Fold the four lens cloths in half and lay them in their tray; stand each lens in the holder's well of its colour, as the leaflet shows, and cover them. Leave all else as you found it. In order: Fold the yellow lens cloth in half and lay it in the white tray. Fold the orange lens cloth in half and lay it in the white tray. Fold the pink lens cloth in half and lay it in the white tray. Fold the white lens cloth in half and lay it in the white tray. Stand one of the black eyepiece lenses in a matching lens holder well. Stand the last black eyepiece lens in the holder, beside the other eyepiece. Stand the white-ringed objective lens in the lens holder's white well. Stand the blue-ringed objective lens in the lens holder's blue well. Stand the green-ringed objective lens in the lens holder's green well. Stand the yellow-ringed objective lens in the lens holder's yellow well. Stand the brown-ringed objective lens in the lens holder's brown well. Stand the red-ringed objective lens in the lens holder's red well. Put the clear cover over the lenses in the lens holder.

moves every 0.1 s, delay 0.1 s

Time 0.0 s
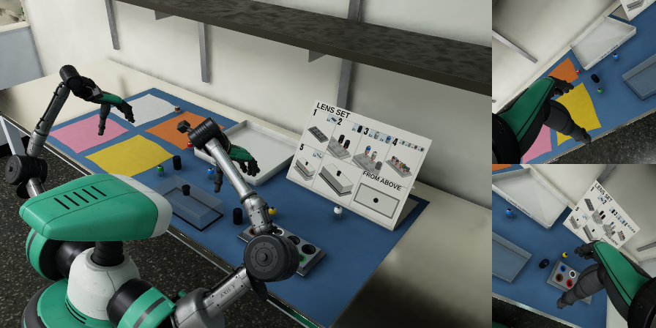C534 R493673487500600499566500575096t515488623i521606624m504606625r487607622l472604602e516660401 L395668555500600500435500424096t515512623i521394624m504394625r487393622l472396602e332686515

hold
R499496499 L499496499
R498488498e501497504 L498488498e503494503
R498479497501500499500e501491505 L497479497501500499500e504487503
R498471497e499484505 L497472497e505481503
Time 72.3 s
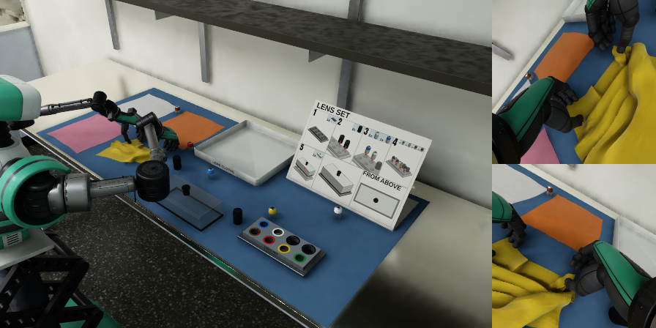C534 R417723607479597515559500581025t515526624i521567625m504567625r488568621l472570609e434681496 L385725627501600501413501451029t514475624i521430626m503431625r488430622l472428609e278691615

R498501498t500506500i500496500m500496500r500495500l500495500 Lt501496501i500506500m501504501r500505500l500505500
R497501497m500496500l500495500 Lt500496500r500505500l500505500
R498501497t500505500i500496500m500496500r500495500l500494500 Lt500495500i500506500m500505500r500505500l500505500
Rt500504500i500496500m500496500r500495500l500494500 L500501500t500493500i500506500m500506500r499505500l500505500
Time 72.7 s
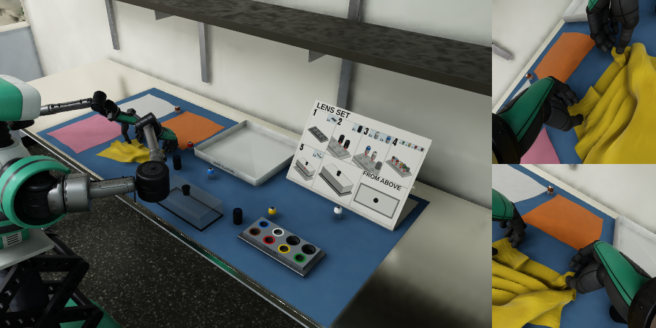C534 R416723606479597515559500581015t515532624i521563625m504562625r488563621l472564609e434682496 L384725627501600501413501451022t514473625i521437626m504435626r488435622l472434609e278691615

R500501500t500504500i500496500m500496500r500495500l500494500 Li500506500m500506500r499505500l500506500
Rt500504500i500496500m500496500r500495500l501494500 L500501500i500507500m500505500r500505500l500506500
Rt500504500i500496500m500496500r500495500l501494500 Lt501497499i500507500m500506500r500506500l501506500
Rt500505500i500496500m500496500r500495500l500494500 Li500507500m500506500r500506500l501506500
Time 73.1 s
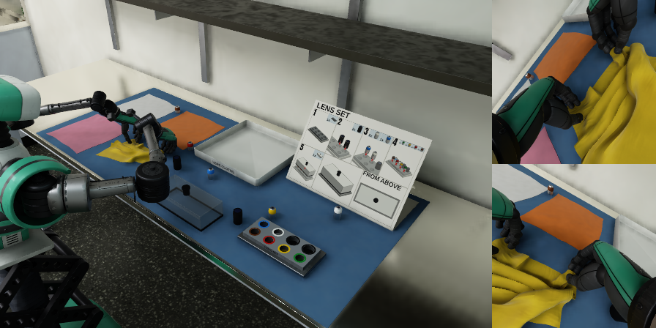C534 R416723606479597515559500581005t515537625i521557625m504557625r488557622l473557610e434682496 L384724627501600501413501451013t514471626i521444626m504442626r487442622l472441609e278691615

Rt500505500i500495500m500495500r500495500l500494500 Lt501498499i500508499m500506500r500506500l500506500
Rt500505500i500495500m500495500r500495500l500494500 Li500508498m500506499r500506500l500506500
Rt500506500i500495500m500495500r500495500 Lm500506499r500506500l500506500
Ri500494499m500495500r500495500 Lm500506500r500505500
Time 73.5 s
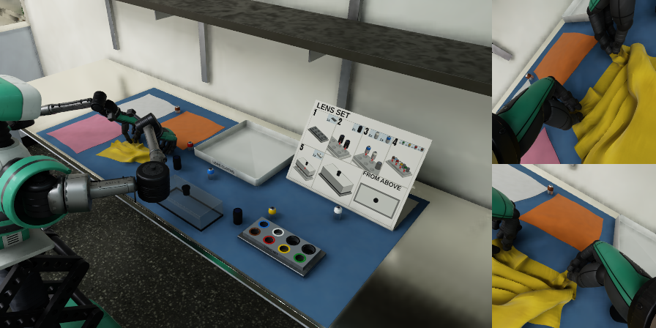C534 R416724606479597515559500581000t515541625i521553626m504552626r488550622l472549610e434682496 L385725627501600501413501451003t515470625i521453624m504449625r487450622l472449610e278691615

Rt500506499i500494498m500495499 Lt500496500i500501500m500500499
Rt501510496i500494498m500497498 Lt502482495i499507497m500503498
Rt502525490i499486494m500493496 Lt503471489i498513494m501507496
Rt504536483i498480491m501490495 Lt504466484i497515492m501509495
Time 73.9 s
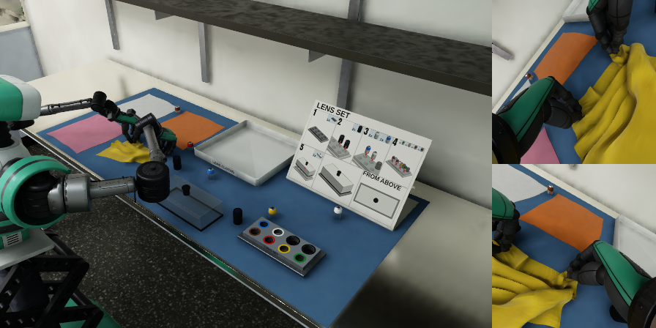C534 R416723606479597515559500581000t515545625i523552626m504549625r488547622l472549610e434682496 L385725627501600501413501451000t515463624i521455624m504450625r487453622l472451610e278691615

Rt504536482i496479490
Lm501510495
hold
Rt504531483
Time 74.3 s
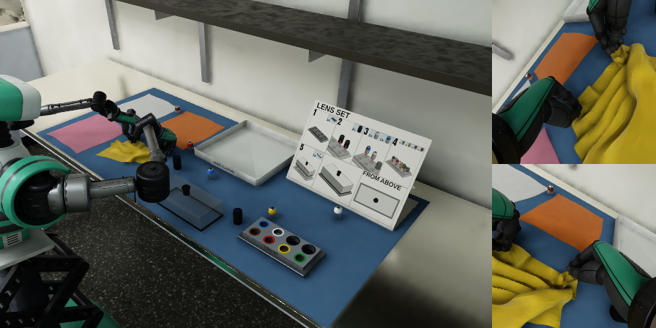C534 R416723606479597515559500581000t515549624i523553626m506548625r488547622l472549610e434682496 L384725627501600501413501451000t516461623i522454624m506449626r487453622l472451610e278691615

hold
hold
R500497500 L500499500
R500495500 L500496500
R500493500 L500493500
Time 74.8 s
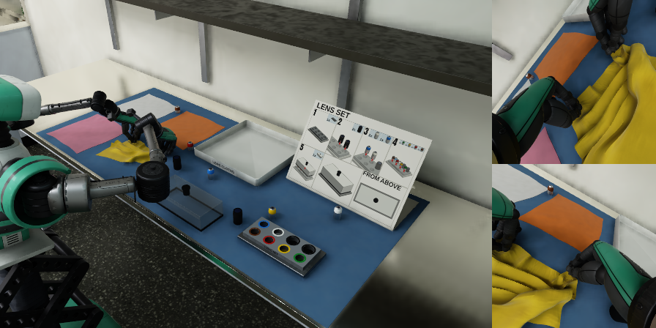C534 R416723606479597515559500581000t515549624i523553626m506548625r488547622l472549610e434681496 L384724627501600501413501451000t515460623i522454624m506449626r487453622l472451610e278691615

R500492499 L500491500
R500490499 L499490500
R500490499 L499490500t505475487m499507496
R500490499 L499490500
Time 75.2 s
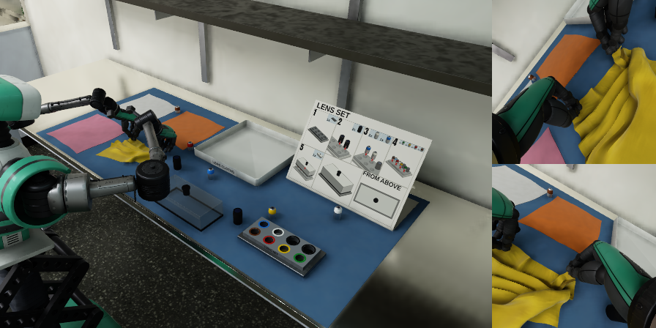C534 R416719605479597515559500581000t516549624i523553626m506548625r488547622l472549610e435680496 L384720627501600501413501451000t514458622i522453624m506453624r487453622l472451610e278690616

R501491499 L500491500i497516492m499506496r500498500l500499500
R501492500 L500492500i497514492r500496500l500496500
R500494500 L500494500
L499496500t505478489i498513493m500505497
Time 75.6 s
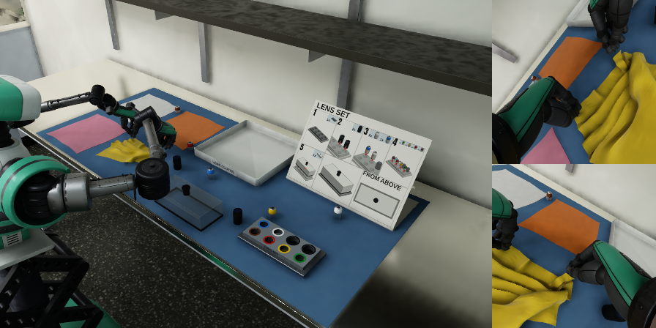C534 R416716605479597515559500581000t516549624i523553626m506548625r488547622l472549610e435679496 L384717627501600501413501451000t514457621i521452625m505453624r487449622l472447609e278689616

Rt499494501i498497499m498503501r500504500l500504500 Lt503487494i499509496m499502498
Rt499493500i499498499m497503501 Lt502496498i499504499m499500500
Ri499498499 Lt500505501i499499501m499498501
Rt499497499 Lt500505501m500498501
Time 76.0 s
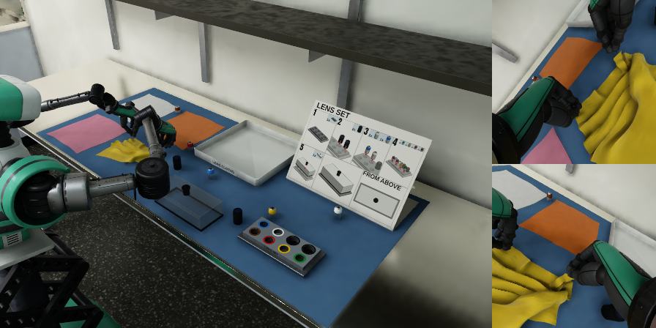C534 R416716605479597515559500581000t515543624i522552626m503549625r488551622l472552610e435679496 L384717627501600501413501451000t514460622i522451625m503451625r487449622l472447610e278689616

Rt499501499i499497500
Rt500503499i500497500 Li500499500
R500499499499498499500t501502499i500498499r500501500l500501500 Li501496501m500499500l500499500
R499498499498495497500t501500500i500502500l500502500 L499499500t501500501i501493502m500498500r500498500l500498500
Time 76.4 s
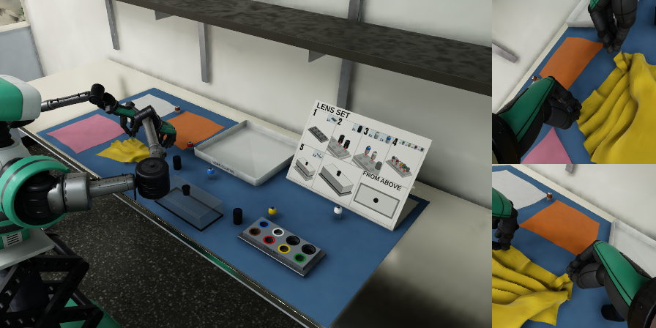C534 R416716605479597515558500581000t514543623i522551626m503551626r488551622l472553610e435679496 L384717627501600501413501451000t513462623i522453625m503450625r487449622l472447609e278689616

R498496499498493494500t500493500i501506500m499507500r500506500l500505500 L498499500t501505501i501488501m500491500r500493499l500494500
R497496499497491493500t500489500i500507500m500507500l500509500 L498499500t501504501i500492500r500495500l500494500
R496496498496490492500t500492501i499505500m501506500r500506500l500506500 L497499500t501504501i499492500m500492501r500493500l500494500
R496497498495490492500t500494501i499506500m501505500r500506500l500505500 L497499500t501504500i499492500m500494500r500494500l500493500
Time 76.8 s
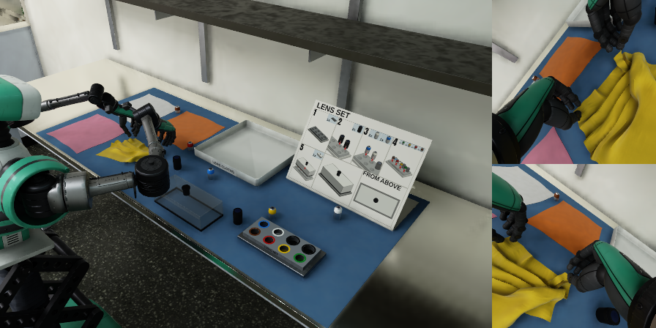C534 R416715605487599509548499588008t514535623i522558626m503557626r488557622l472561610e434677497 L383717627501600501413501451009t514466624i522442626m503441625r487442622l472440609e278688616

R496497498496490492500t501495501i499505500m501506500r500506500l500505500 L497500500t501505501i499493500m501495500r500493500l500493500
R496498498496490492500t501495501i499506500m500507500r500506500l500505500 L498500500t500506501i500493500m501494500r500494500
R497499498497492493500r500505500l500505500 L498499500i500496499m500496500r500495500l500496500
R498499498497494495500t500492500i500508500m500508500r500509500l500508500 L498499500t500507500i500493500m500492500r500492500l500492500
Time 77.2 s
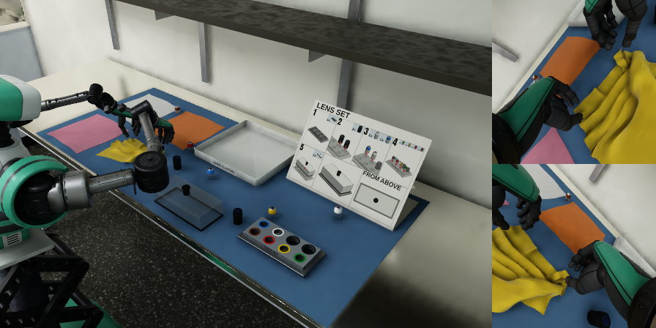C534 R414714604497600502536499593020t515529625i521565626m504565626r488564622l472566610e434675499 L382717627501600501413501451023t515472625i521434626m504434625r487434622l472433610e277688616

R498500498498496497500t500491500i500509500m500509500r500509500l500509500 L498500499t500506500i500494500r500493500l500492500
R498503499499498498500r500507500 L498502499
R499508499500499499500 L499505499
R499513499 L499508499
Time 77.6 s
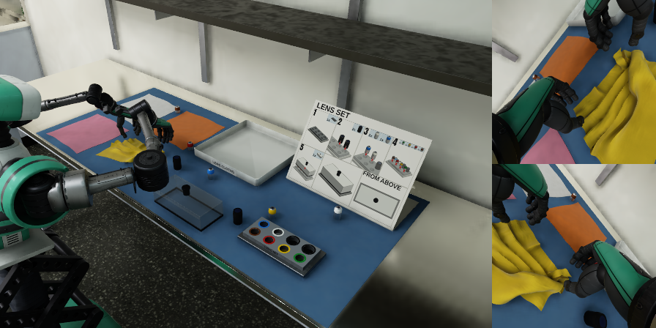C534 R414716603500600500532500595038t515521625i521573626m504573626r488574622l472575610e433675499 L382718627501600501413501451035t515478625i521428626m504428625r487428622l472425610e276689616

R500515499 L500509499
R500514500 L500510500
R500513500 L500509500
R500512500 L500509500
